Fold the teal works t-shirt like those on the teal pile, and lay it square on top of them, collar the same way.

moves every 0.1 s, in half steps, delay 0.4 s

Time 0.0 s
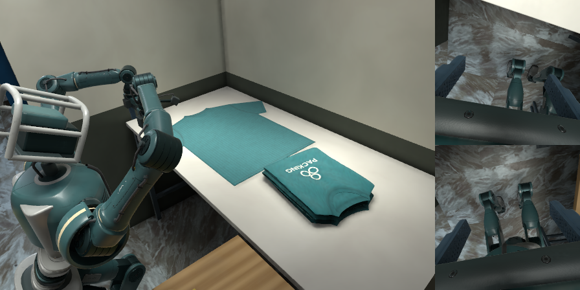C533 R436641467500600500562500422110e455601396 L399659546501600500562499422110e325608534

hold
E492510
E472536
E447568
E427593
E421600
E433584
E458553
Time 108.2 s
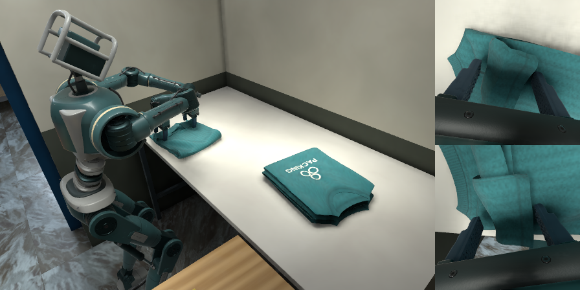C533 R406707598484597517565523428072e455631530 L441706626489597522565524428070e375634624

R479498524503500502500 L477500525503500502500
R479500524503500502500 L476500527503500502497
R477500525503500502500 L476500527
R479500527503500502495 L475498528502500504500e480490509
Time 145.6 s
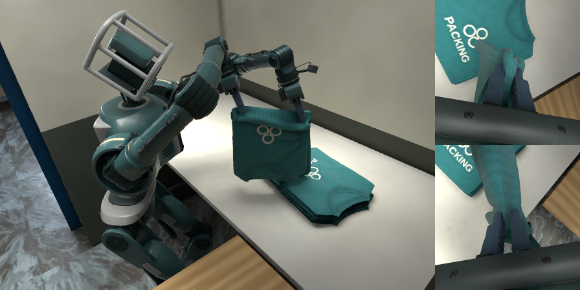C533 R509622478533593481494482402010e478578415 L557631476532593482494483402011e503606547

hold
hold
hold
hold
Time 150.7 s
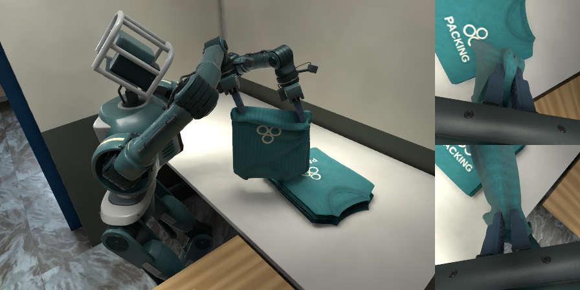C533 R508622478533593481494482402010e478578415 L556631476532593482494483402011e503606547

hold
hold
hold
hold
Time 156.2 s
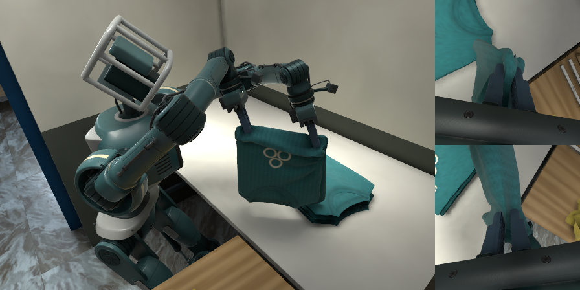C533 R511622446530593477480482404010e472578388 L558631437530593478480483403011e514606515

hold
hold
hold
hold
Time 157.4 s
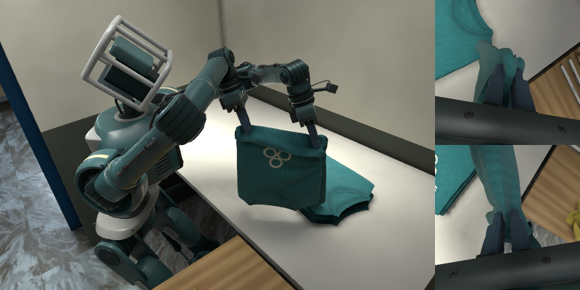C533 R511622446530592477480482404010e472578388 L558631437530593478480483403011e514606515

hold
hold
hold
hold
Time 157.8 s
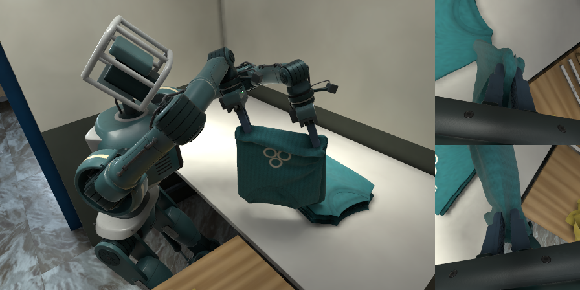C533 R511622446530593477480482404010e472578388 L558631437530593478480483403011e514606515

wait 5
R517500496498498498500 L516498502494496497500
R533498490497494496500 L534498504491490495500
R540498489495492495500 L544498505489488495500
R538498489495492495500 L542498505489490493500
R536498488497492496500 L538496505487490492500
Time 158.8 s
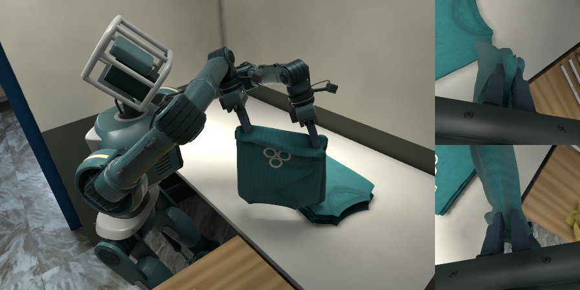C533 R511622446530593477480482404010e472578388 L558631437530593478480483403011e514606515

R538498489497492496500 L539496507487488492500
R538498489495492493500 L540498505487488494500
R538500489495492493500 L538498505489488493500
R538498489495492495500 L538498505489488493500
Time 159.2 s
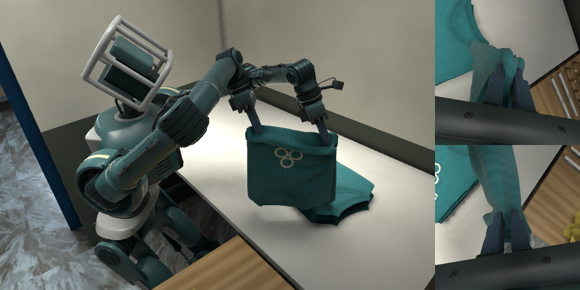C533 R519621443534591475485479403010e473579388 L567631438536589473488476404011e515608516

R538498489497492496500 L538500505487488492500
R535498490497492496500 L538500505487488494500
R535498490495492493500 L535498506489488495500
R535498490495492493500 L534498504489488493500e502504502
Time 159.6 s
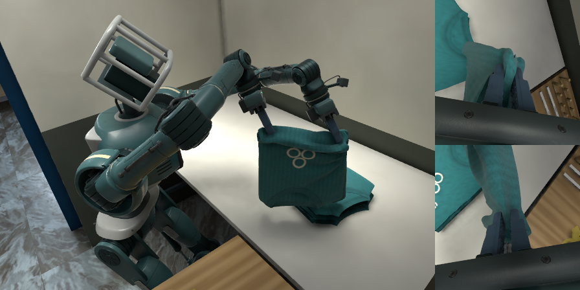C533 R527621441539588475490477403010e474581387 L575630439543585469495468406011e515610517

R535500490495492495500 L536500504487488492500e501502504
R533500490495490495500 L536500504487488494500
R533498490495490495500 L534500504489488495500
R533498490497492494500 L532500504489488493500
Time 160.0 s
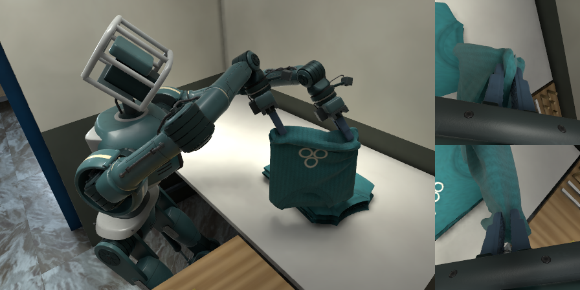C533 R535621438544586474495474404010e475583387 L583630441549580465502459409011e516612518

R535500490497492496500 L532498504487488492500
R535500490497492496500 L534498504489488495500
R533498492495494495500 L534500504491490495500
R533498490495494495500 L530502502491490495500
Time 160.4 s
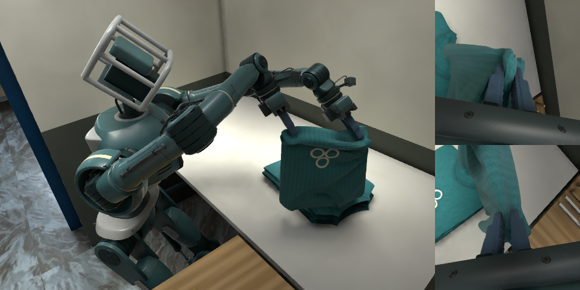C533 R543621436548584474501470405010e477584387 L591630441555575463508451413011e516613518

R533500492497492496500 L532502504489490495500
R533502490497492496500 L532500504489490495500
R531502490497494496500 L532502506491490493500
R531500492497494496500 L530502504491490493500
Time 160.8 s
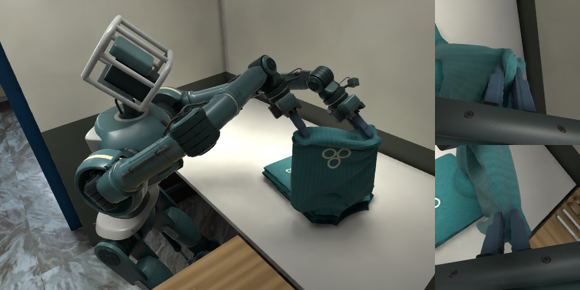C533 R551621434552581474505467406010e478586388 L598630442561569462513444418011e516615517

R533502492497492496500 L530504504491490495500
R533504492497492496500 L530502504491490495500
R531504492497494496500 L528502503491490495500
R531502492497494496500 L528502503491490495500
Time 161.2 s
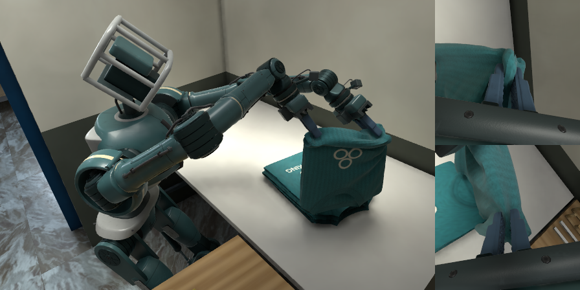C533 R558622432556579475509465407010e479588388 L604631443567564462517437424011e517617516

R531502492495492495500 L528504503489490495500
R531504490495492495500 L528506503489490495500
R531504492497494496500 L528504503491490495500
R531504492497494496500 L528502503491490495500
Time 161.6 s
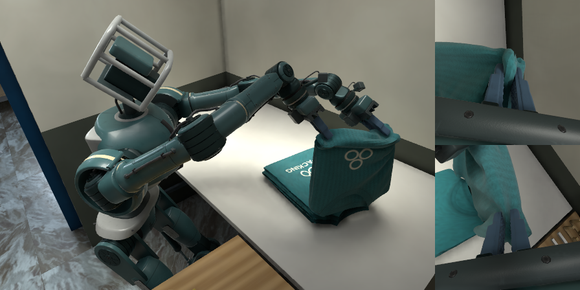C533 R565623430559577476512462408010e481590389 L611631444572559463520432430011e517619514

R531506492497492496500 L528504503491490495500
R531506494497492496500 L526506503489490495500
R529506493497494496500 L526506503489490493500
R529506493497494496500 L526504503491490493500
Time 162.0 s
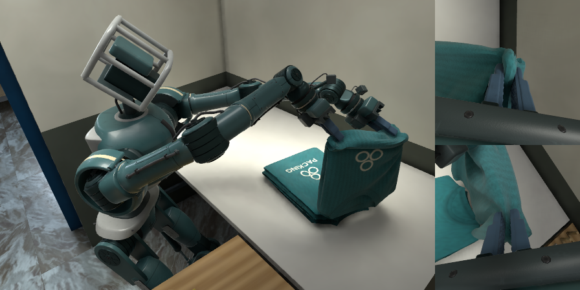C533 R572624428562575477516459410010e483593390 L617632445576554464522426437011e518620511

R529506491497492496500 L526504503491490495500
R529504492497492496500 L524506503491490495500
R527504493497494496500 L522506503491490495500
R517504496 L514504504
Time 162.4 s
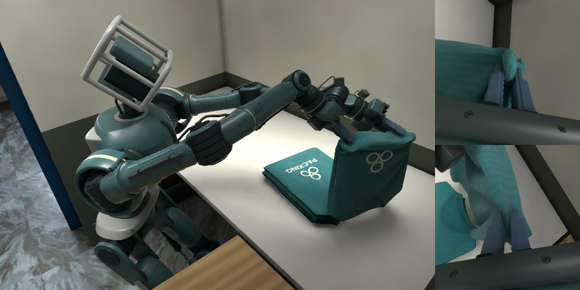C533 R578625427565573478519457412010e484595392 L622634446580548465523421443011e518622507

R506500499498498498500
R500498500
L500498500
hold
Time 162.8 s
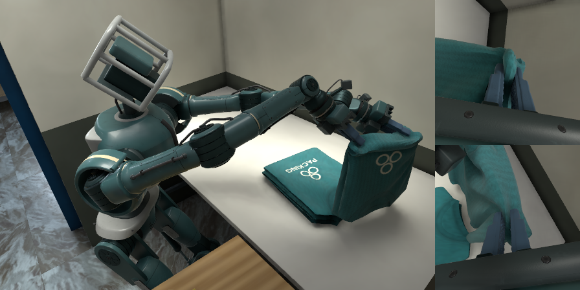C533 R585627425568570480522454414010e486598393 L627635446585543469524416451011e517624502

hold
hold
hold
hold
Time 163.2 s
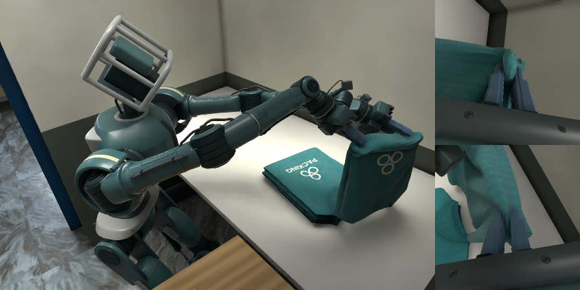C533 R585627425569569480522453415010e486599393 L628635446585543469524416451011e517624501

hold
hold
hold
hold
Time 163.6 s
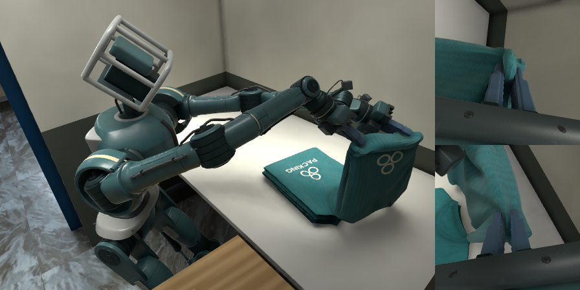C533 R585627425569570480522453415010e486599393 L628635446585543469524416451011e517624501

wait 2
R498502502494500501500 L500502502496504501500
R496502503490500503500 L500504504492508503500
R495502505485500504500 L499506508490510503500
R495504505485500504500 L497504506490512501500
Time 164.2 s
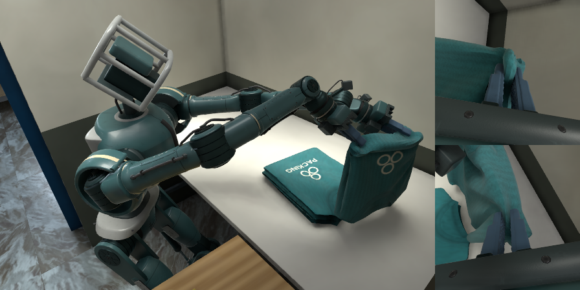C533 R585627425569570480522453415010e486599393 L628635446585543469524416451011e517624501

R495504505485502504500 L497504506490512501500
R496504503486502502500 L499504506490510503500
R496504503488500503500 L499504506492510503500
R496504503487500504500 L497506506492510503500
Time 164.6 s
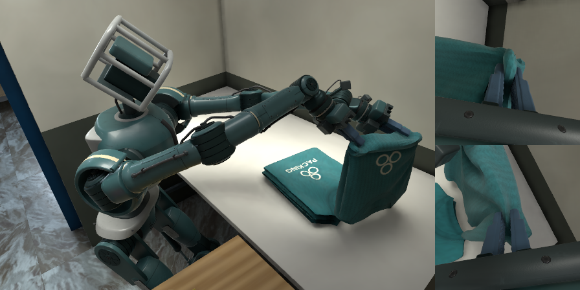C533 R584627425568569475523448418010e486599396 L627636447582543463523414454011e517625504

R496504503485500504500 L497506506490510503500
R495504505485502504500 L497504506490510501500
R495504505486502502500 L499504506492510501500
R496504503488500503500 L500504504492510503500
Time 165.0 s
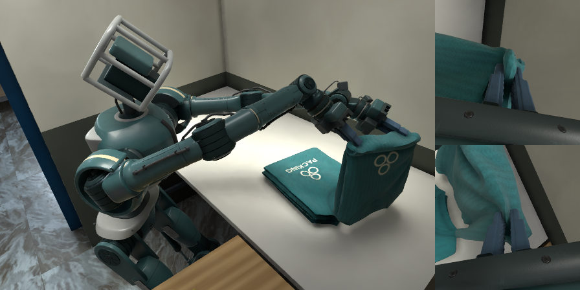C533 R583629426565568467524440424010e486599400 L627637448578541452521411458011e518628507

R496502501492500503500 L498500502494508501500
R498500500
R500500500500500500500
R500500500
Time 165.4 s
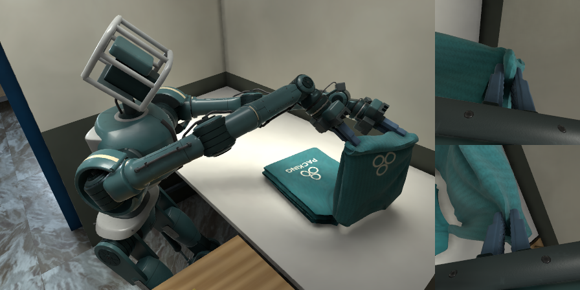C533 R582629427563566460525434429010e487600406 L627638450574539445519409462011e518630509

hold
hold
hold
hold
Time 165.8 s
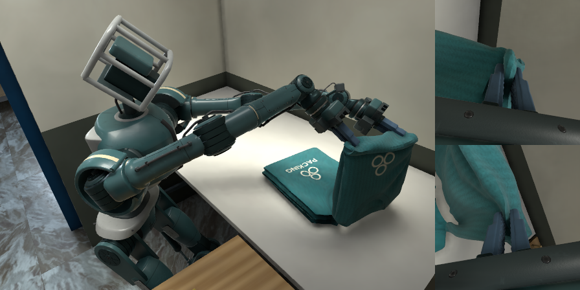C533 R582630427563566458526432432010e487600407 L626638450571537441518409464011e518631509

hold
hold
L500500500
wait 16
R498506502502500500500 L500506502504500502500
R497512506504500502500 L497512506507500505500
R495516505 L497516508509500505500
R495516507504502502500 L497516510509500505500
R495516509504502502500 L495516509511500507500
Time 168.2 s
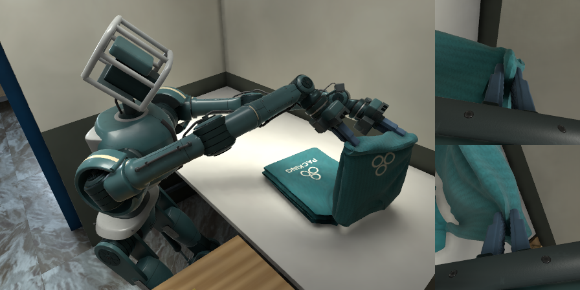C533 R582630428563566458526432432010e487600407 L626638450571538441518409464011e518631509

R495516511504500502500 L495514511511500507500
R493516511504500502500 L495514511509500505500
R493514511504500502500 L495516511509500505500
R495514511506500503500 L494516513509500505500
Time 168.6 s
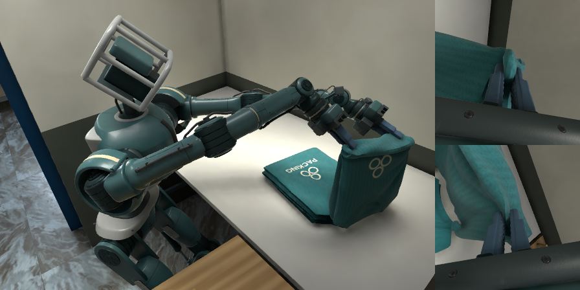C533 R581633429561568460527435429010e487601406 L626642452569545444522412457011e518630509

R492514513507498505500 L492514515509500505500e501492510
R492514515509496505500 L492514517509500505500
R490514517509496505500 L492512519509500505500
R490514519509496505500 L490514519509502507500
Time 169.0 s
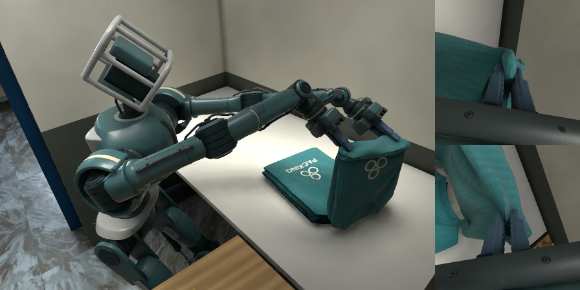C533 R580637432560570462528437427010e487602407 L624645454567552448526417450011e518629509

R489514521509496505500 L489514521509502507500
R489516521509498505500 L489514521509500505500
R489516521509498505500 L489514521509500505500
R487514521509496505500 L489516523509500505500
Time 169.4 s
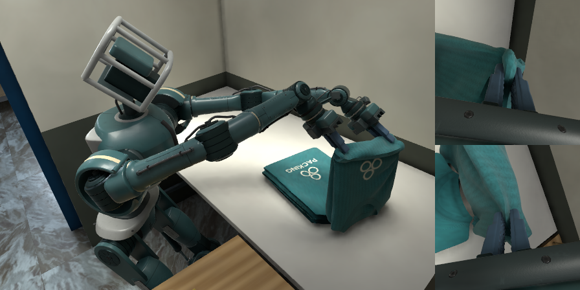C533 R578640435558575468532443424010e488603405 L623648458565558451529422445011e518628512

R487514521509496505500 L487514521509500505500
R487516523507496505500 L487516521509500505500
R489516523507496505500 L489516521509502505500
R489516523509498505500 L491516521509500505500
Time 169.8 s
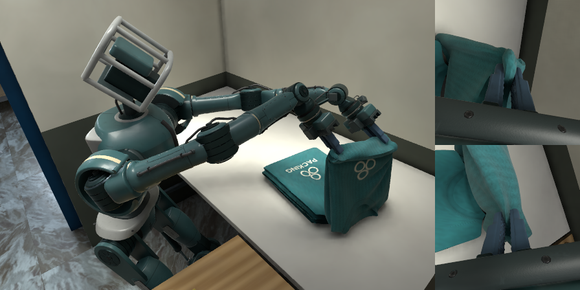C533 R576643440556579475535450421010e488604405 L620651462562564455531427439011e518628515

R489518521511500507500 L489516521509500505500
R489520521511500509500 L489518521509500505500
R489518521509500509500 L489518521509500505500
R487518523509500507500 L489518521509500505500
